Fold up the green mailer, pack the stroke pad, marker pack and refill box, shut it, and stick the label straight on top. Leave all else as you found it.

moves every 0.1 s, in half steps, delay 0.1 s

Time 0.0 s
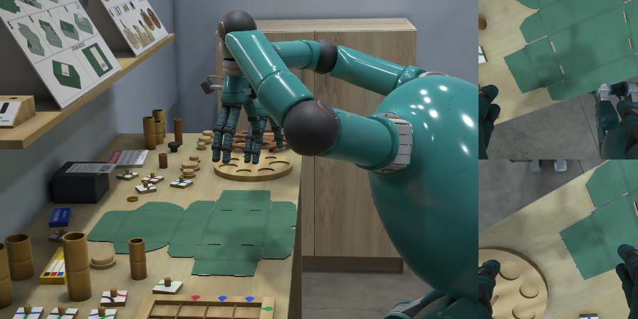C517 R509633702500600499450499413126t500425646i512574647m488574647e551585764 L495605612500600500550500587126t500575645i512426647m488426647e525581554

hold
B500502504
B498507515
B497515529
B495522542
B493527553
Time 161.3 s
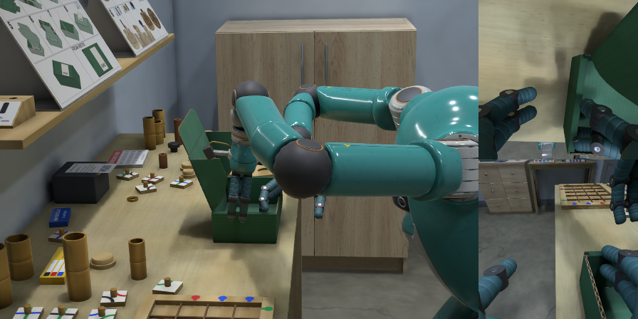C517 R520643619489539409401496511094t500444646i512555647m488555647e541613746 L493638612487599510505491599047t500532645i512468646m488468646e520593535

L498508499
L498516499
L498518499
L500518500
L500520500
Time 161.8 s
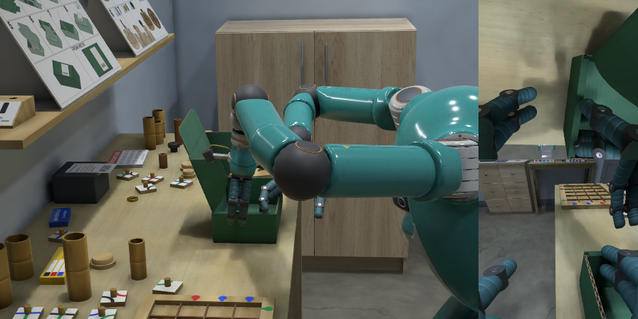C517 R520643619489539409401496511094t500444646i512555647m488555647e541613746 L493640612487599510505491599047t500532645i512468646m488468646e520594535

L498520499
R503516499 L499524497
L497524497
L497516497t500497500
Ri500496500 Lt500496500
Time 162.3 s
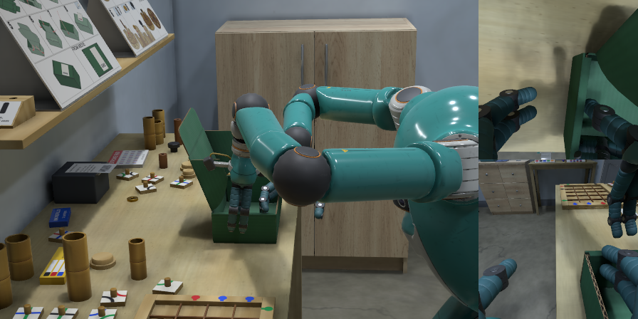C517 R520643619489539409401497510094t500444646i512556647m488555647e540613746 L493645612487599510505490599050t500536646i512468646m488468646e520596534

hold
Lt500495500
Lt500494500
Ri500495501
Lt500494499
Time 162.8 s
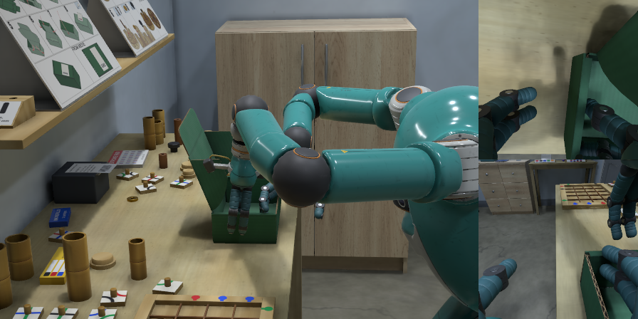C517 R520643619489539409401497510094t500444646i512556646m488555647e540613746 L493645612487599510505491599049t500535646i512468646m488468646e520596534

Lt500494499
L499500497
Ri500495501 L499488502t500495499
R502514501m500501500 L500472506
R501500498505504491500i500494501 L500460504
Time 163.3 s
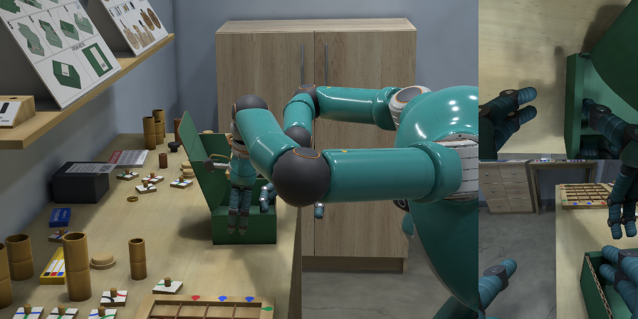C517 R520643619489539409401497510094t500444646i512556647m488554647e540613746 L493644612487599510505491599046t500532646i512468646m488468646e519596535

R501484498507508492500 L500460500t500500499
R503470503507506494500 L499474497t500503500
R501464513504502495500i500502500 L501490498
R501476513 Lt500503501
Ri500504499 L500500500
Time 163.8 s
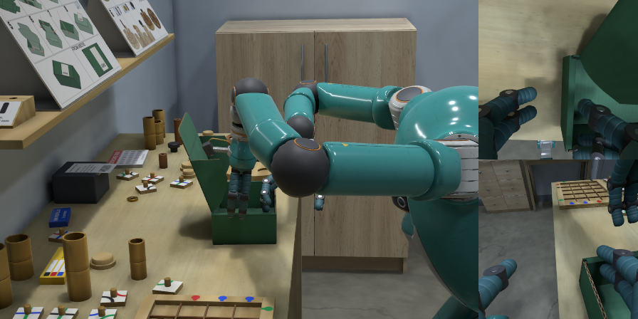C517 R520638620487543411401500514092t500444646i512551647m488555647e541609746 L493636613487599510505491599045t500531645i512468646m488468646e519593536

hold
hold
R494494521517488513500t500505500i500497500m500496500 Lt500499500
R492486544533476527500t500512500i500488500m500488500 Lt500496499i500503500m500503500
R492480555539468532500 L512478507503502499500t500499500i500501500m500501500
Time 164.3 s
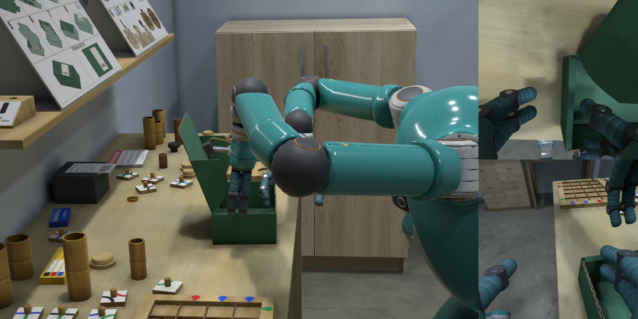C517 R520636623489547413401496511093t500445646i512554647m488555647e542604747 L493636613487599510505491599047t500533646i512468646m488468646e519593536

R492480555539466532500t500509500i500488500m500488500 L528450517503504499500
R494478555541466532500i500488500m500488500 L530438517507520503500
R494480557541466532500t500503500i500488500m500488500 L525440513515542506500
R490482556541464532500t500504500i500488500m500488500 L516444508519556505500e515492476
R487486553540462530500t500507500i500495500m500495500 L512450507522560504500e515496478
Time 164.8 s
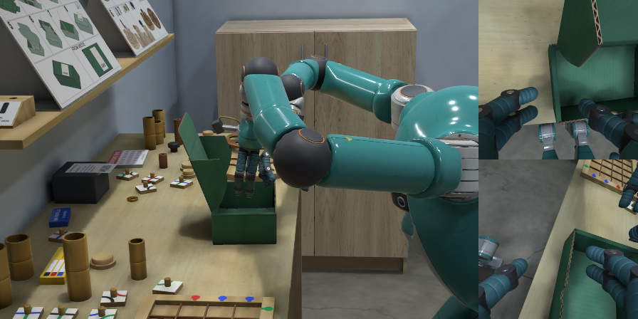C517 R518631640494576436410467470061t500457646i512535647m488535647e545591748 L499623616488597520527483595045t500531645i512470646m488469646e521588534

R481490552537460527500t500511500i500495500m500495500 L508454507521560506500
R476496549535454521500t500508500i500499500m500499500 L505456508521560508500
R469502548532450518500t500505499i500493499m500493499 L501454513523560513500
R464508544529448513500t500503500i500498500m500498500 L497454518525556520500
R462510544528446510500t500506498i500496499m500496499e479498477 L493456525524552526500
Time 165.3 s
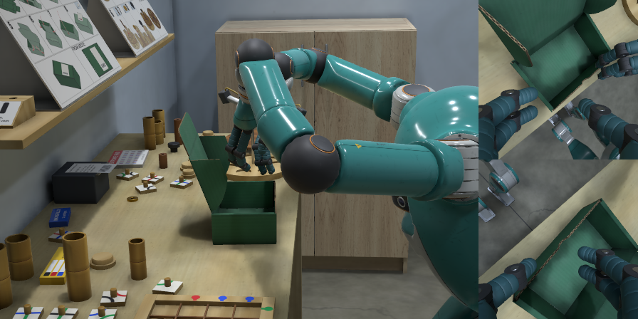C517 R512630654497592461441467427043t500468646i512528646m488528646e542588745 L501609620498590544574472561045t500531645i512470646m488469646e523591530

R462510544528446510500t500513497i500493498m500492498e480496478 L487458529525550531500
R462510544530446511500t500502500i500501500m500501500e479496475 L486456533526550533500
R463512542528446510500t500498501e482496479 L483458534526548533500
R460518534522458508500 L470458536524544532500
R455526524514472507500 L453458536521540529500
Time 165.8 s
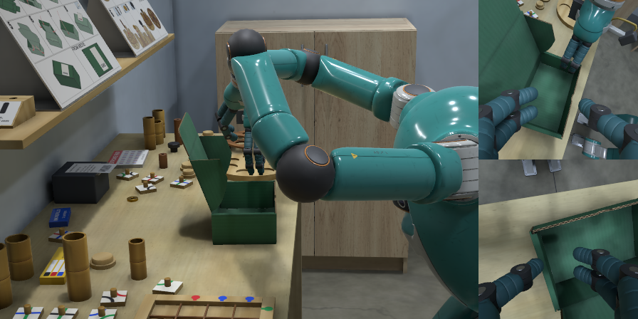C517 R501633667501599486487486402037t500473645i512526646m488527646e537588739 L497597629499576565598489514045t500531645i512470646m488469646e520595535

R467522513509484503500 L430466534510528519500
L413474527500512506500
L406480525495502502500
L406482523493498502500
L437488515494498500500
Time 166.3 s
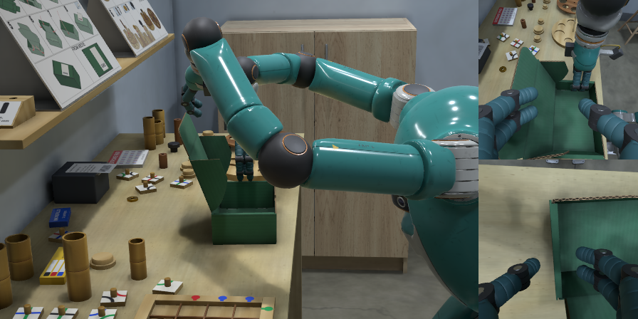C517 R496636669501600492497492400040t500471645i512527646m488528646e535589737 L475589637503573568600499497045t500531645i512470646m488469646e513590554

L475496505
hold
hold
R500524500t500502500i500498500m500498500
R500546500t500505500i500496500m500495500
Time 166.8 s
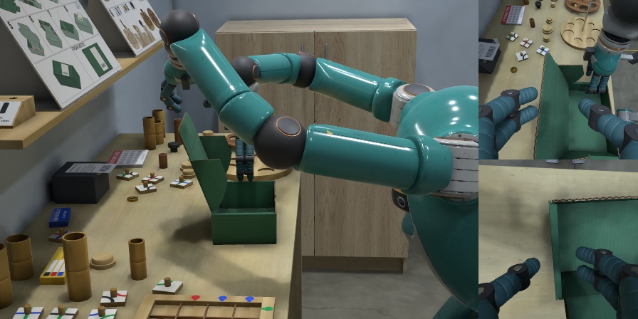C517 R496636669500600492497492400040t500471645i512527646m488528646e535589737 L470588638502574567600499498045t500531645i512469646m488469646e513588558

R500556500
R500552500t500505500i500496500m500496500
R500530500t500502500i500499500m500499500
R500510500t500508498i500494499m500494499
Rt500502500i500499500m500499500
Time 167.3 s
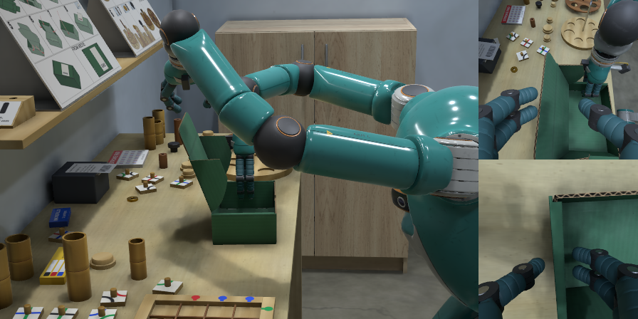C517 R496648669500600492497492400029t500477645i512523646m488523646e535595738 L469588638502574567600499498045t500531645i512469646m488469646e513588558

Rt500508498i500494499m500494499
Rt500501501i500498501m500498501
Rt500503501i500497501m500496501
R498502499t500502501i500497501m500497501
Rt500504500i500495500m500495500
